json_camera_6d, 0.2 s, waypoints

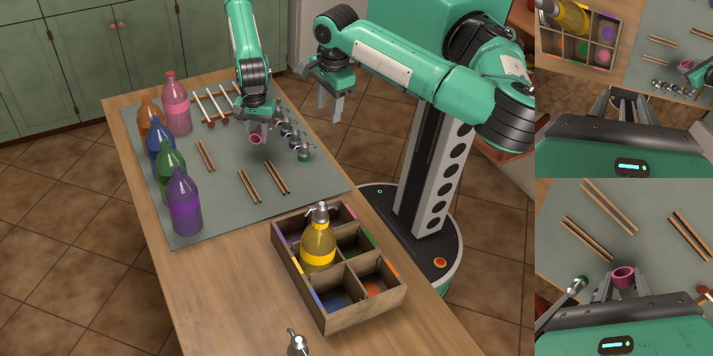R -31 -118 1468, 4 76 65, -96 -14 23, 37. L 138 -155 1154, 1 70 72, -48 -63 62, 50. Base. Camera 1055, -2 -70 -71
{"right": {"position": [-0.031, -0.118, 1.468], "rotation": [-0.265, 0.633, -0.727, -0.963, -0.141, 0.229], "gripper": 0.037}, "left": {"position": [0.138, -0.155, 1.154], "rotation": [-0.879, 0.350, -0.325, -0.477, -0.625, 0.617], "gripper": 0.050}, "base": [0.000, 0.000, 0.000]}

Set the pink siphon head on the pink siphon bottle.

{"right": {"position": [-0.033, -0.124, 1.467], "rotation": [-0.528, 0.578, -0.622, -0.848, -0.326, 0.417], "gripper": 0.027}, "left": {"position": [0.139, -0.155, 1.154], "rotation": [-0.879, 0.349, -0.325, -0.477, -0.625, 0.618], "gripper": 0.050}, "base": [0.000, 0.000, 0.000]}
